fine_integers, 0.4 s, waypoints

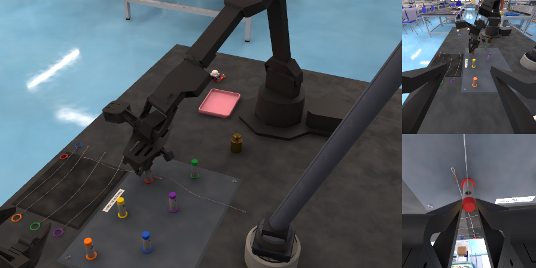R 321 -128 29, 32 -2 -95, 12 99 2, 19. L 357 183 180, -9 -93 -35, -99 12 -6, 66. Camera -17 511 677, 23 -76 -61, -96 -30 0
32148,-12767,2877,1745,28062,-65,1912,35732,18283,17976,13360,-15749,10039,6600

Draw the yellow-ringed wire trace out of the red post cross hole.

34666,-12928,3153,1798,28060,-3,1674,35761,18281,17933,13389,-15759,10048,6600
